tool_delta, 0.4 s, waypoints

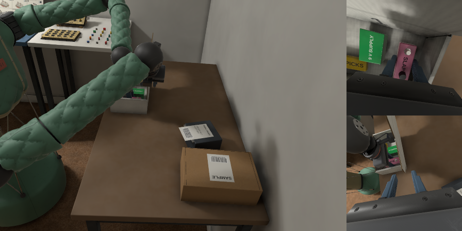R -52 491 840, -3 78 63, 100 3 1, 37. L -134 666 975, 17 99 1, 1 0 -100, 40. Base. Camera 704, 5 60 80, 100 -9 0

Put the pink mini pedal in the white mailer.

R500499499500500500500 L497501514500500500493 B500500500
